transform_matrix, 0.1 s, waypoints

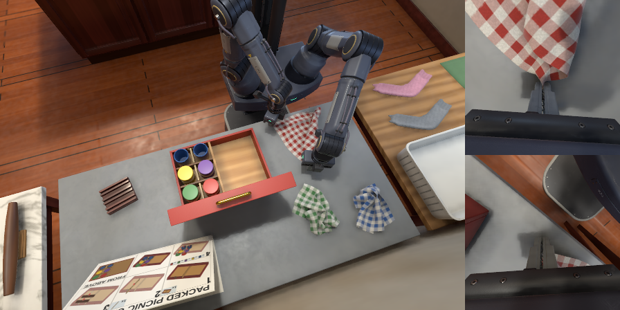R 306 -117 822, 0 0 -100, -71 71 0, 2. L 547 -36 812, 0 0 -100, 40 92 0, 2. Base. Camera 759 -421 1730, -37 10 -93, 29 96 -2
right matrix: -0.708 -0.706 0.000 0.306 -0.706 0.708 0.001 -0.117 -0.001 0.001 -1.000 0.822; gripper: 0.002
left matrix: -0.915 0.402 0.000 0.547 0.402 0.915 0.000 -0.036 0.000 0.000 -1.000 0.812; gripper: 0.002
base: 0.000 0.000 0.000

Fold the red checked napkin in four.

right matrix: -0.707 -0.708 -0.001 0.307 -0.708 0.707 0.009 -0.115 -0.006 0.007 -1.000 0.833; gripper: 0.000
left matrix: -0.916 0.401 -0.003 0.545 0.401 0.916 0.005 -0.039 0.005 0.004 -1.000 0.825; gripper: 0.000
base: 0.000 0.000 0.001
